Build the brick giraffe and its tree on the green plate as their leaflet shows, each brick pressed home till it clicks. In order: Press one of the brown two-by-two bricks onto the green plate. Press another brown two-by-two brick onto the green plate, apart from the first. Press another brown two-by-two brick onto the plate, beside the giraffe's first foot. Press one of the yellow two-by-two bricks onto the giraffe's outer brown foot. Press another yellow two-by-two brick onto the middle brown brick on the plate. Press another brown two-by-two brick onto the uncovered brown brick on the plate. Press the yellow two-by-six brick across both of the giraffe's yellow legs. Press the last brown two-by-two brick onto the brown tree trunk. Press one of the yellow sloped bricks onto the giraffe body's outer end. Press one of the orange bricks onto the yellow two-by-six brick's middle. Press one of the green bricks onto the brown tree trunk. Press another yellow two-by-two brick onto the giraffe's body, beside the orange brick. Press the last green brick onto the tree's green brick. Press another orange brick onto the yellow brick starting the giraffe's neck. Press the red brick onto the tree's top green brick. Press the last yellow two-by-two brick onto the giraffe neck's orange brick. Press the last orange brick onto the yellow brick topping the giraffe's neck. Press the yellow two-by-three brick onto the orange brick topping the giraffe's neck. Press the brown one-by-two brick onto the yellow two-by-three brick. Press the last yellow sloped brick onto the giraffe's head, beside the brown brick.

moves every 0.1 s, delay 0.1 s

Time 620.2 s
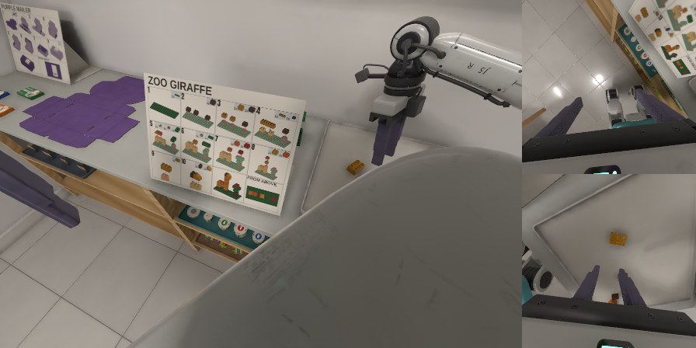C551 R585598338517596477580500560045e622540299 L432554265500600500580500560128e388503207 E463552

R542509464495511497500e515486459
R542509464495511497500e512477459 Le500500500
R541509464496511497500e508470460
R541508465496511497500e504466464
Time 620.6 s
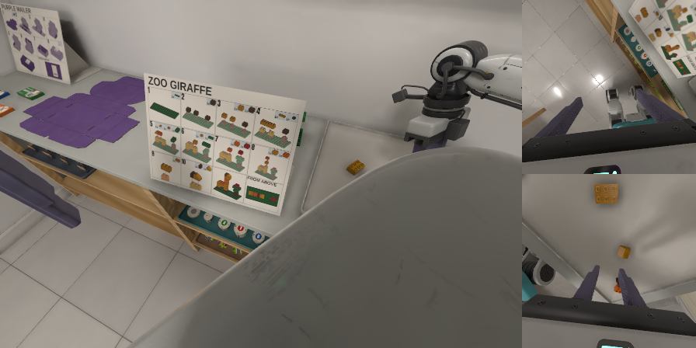C551 R604602322516593468589501545045e629535280 L432554265500600500580500561128e388503207 E463552

R541509465495510498500e500465470
R541510466495510498500
R539511467496511498500
R533512471496509498500
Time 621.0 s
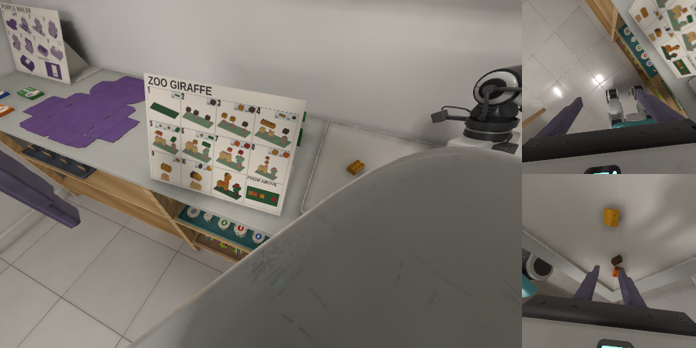C552 R621606307513590459595500530045e629521267 L432554265500600500580500560128e388503207 E463552

R527512476497507499500e500501486
R518512484498505499500e500502493
R510511491e500502498
R504508496
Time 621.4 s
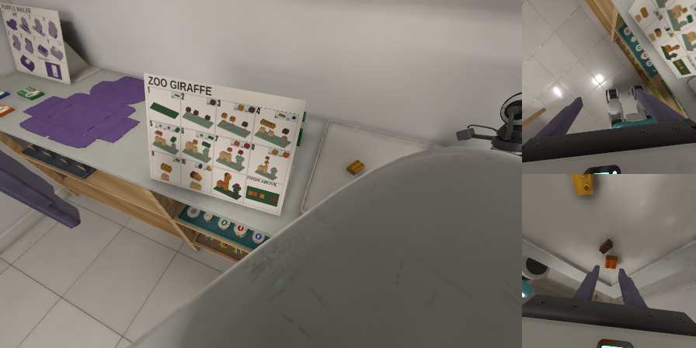C551 R632612298509588454598500521045e629520260 L432554265500600500580500561128e388503207 E463552

R501506500500500500500
hold
hold
hold
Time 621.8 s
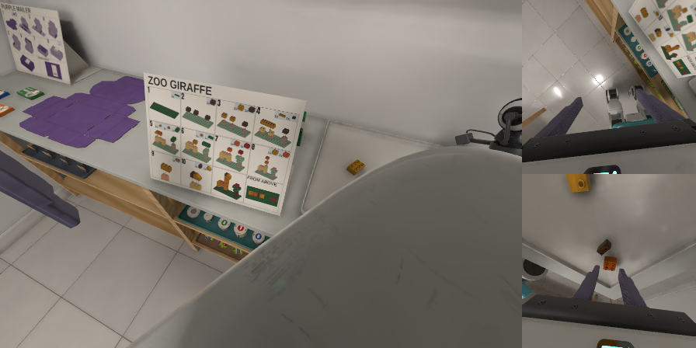C552 R632614297509588454598500521045e629521261 L432554265500600500580500560128e388503207 E463552

R500504500
R500509500500501500500
R500512500
R500512500
